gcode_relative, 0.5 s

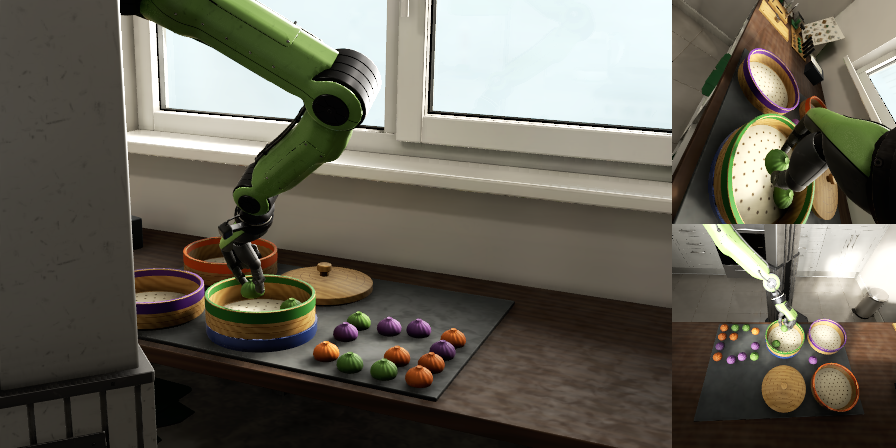R 235 -399 110, 1 -30 -95, 96 26 -7, 19, tips 15 23 124, 15 69 126, 6 44 66, -10 42 59. Camera -1253 105 668, 88 -39 -28, -41 -91 1

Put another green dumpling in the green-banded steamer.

G91 G1 X-0.2 Y22.9 Z-42.5 A-0.3 B-3.0 C0.2 S3.7
